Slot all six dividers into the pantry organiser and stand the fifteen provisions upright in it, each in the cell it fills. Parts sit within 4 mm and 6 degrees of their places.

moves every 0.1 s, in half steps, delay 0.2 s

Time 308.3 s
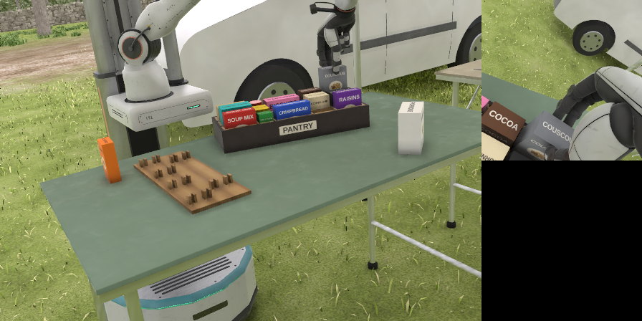C520 R567581659501600500481500598039t521536676i534597677m509597678r485561579l469560572e480494653

R497536500
R496542501
R496540501
R497526500501500499500
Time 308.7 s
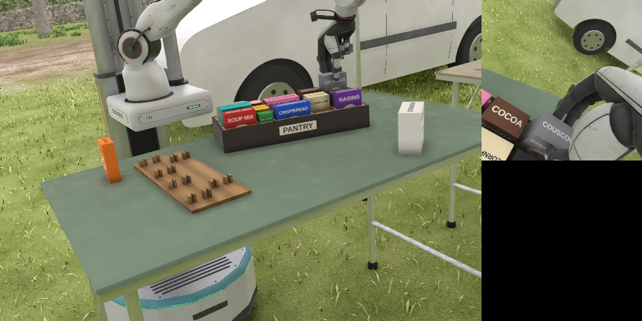C520 R567589659501600500481500598039t521536676i534597677m509597678r485561579l469560572e482496653

R497514500t501513498i499494499m500494498
Rt500504499i500498499m500498499
Rt500499500i500501500m500501500
Rt500498500i500501500m500501500
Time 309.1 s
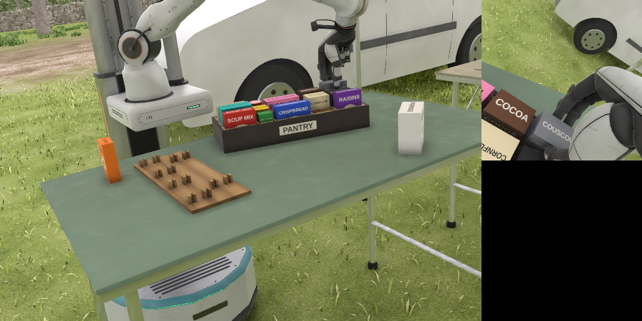C520 R567593659501600501481500598040t521536676i534597678m509598678r485561579l469560572e482497652

Rt500498500i500501500m500501500
Rt500497500i500502500m500502500
Rt500496500i500503500m500503500
Rt500495500
Ri500501500
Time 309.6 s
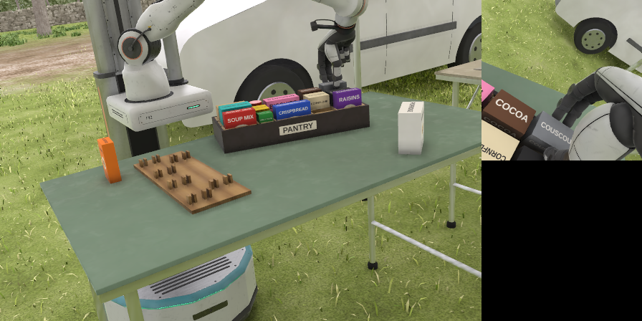C520 R567593659501600501481500598045t521534676i534600678m509600678r485561579l469560572e482497652

Rt500496501
R497500500r501500500l499500500
R497492500
R497482500
